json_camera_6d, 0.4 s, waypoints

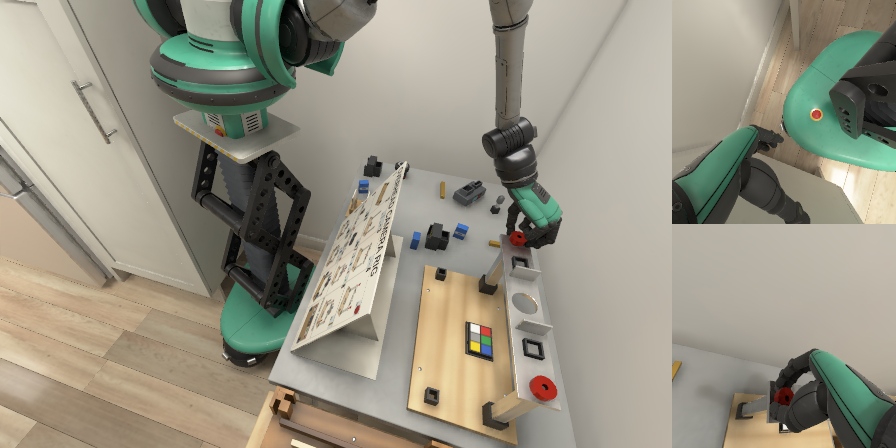R 391 24 641, -1 70 72, 76 47 -45, 22, tips 16 27 124, 23 63 124, 7 65 126, -10 41 57, -22 41 52. L -410 -28 1363, -48 85 22, -63 -16 -76, 96, tips 15 12 123, 21 -106 124, 4 -106 125, -13 -107 122, -28 -104 102. Base. Camera 1484, 3 -70 -72
{"right": {"position": [0.391, 0.024, 0.641], "rotation": [0.649, -0.543, 0.532, 0.760, 0.471, -0.447], "gripper": 0.022, "thumb": [0.016, 0.027, 0.124], "index": [0.023, 0.063, 0.124], "middle": [0.007, 0.065, 0.126], "ring": [-0.010, 0.041, 0.057], "little": [-0.022, 0.041, 0.052]}, "left": {"position": [-0.410, -0.028, 1.363], "rotation": [0.608, 0.501, -0.616, -0.634, -0.161, -0.757], "gripper": 0.096, "thumb": [0.015, 0.012, 0.123], "index": [0.021, -0.106, 0.124], "middle": [0.004, -0.106, 0.125], "ring": [-0.013, -0.107, 0.122], "little": [-0.028, -0.104, 0.102]}, "base": [0.000, 0.000, 0.000]}

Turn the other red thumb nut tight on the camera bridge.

{"right": {"position": [0.388, 0.028, 0.640], "rotation": [0.999, 0.041, -0.016, -0.041, 0.716, -0.697], "gripper": 0.003, "thumb": [0.014, 0.044, 0.119], "index": [0.022, 0.057, 0.123], "middle": [0.006, 0.054, 0.121], "ring": [-0.010, 0.043, 0.055], "little": [-0.021, 0.041, 0.052]}, "left": {"position": [-0.410, -0.028, 1.363], "rotation": [0.608, 0.501, -0.615, -0.634, -0.159, -0.757], "gripper": 0.096, "thumb": [0.015, 0.012, 0.123], "index": [0.021, -0.106, 0.124], "middle": [0.004, -0.106, 0.125], "ring": [-0.013, -0.107, 0.122], "little": [-0.028, -0.104, 0.102]}, "base": [0.000, 0.000, 0.000]}
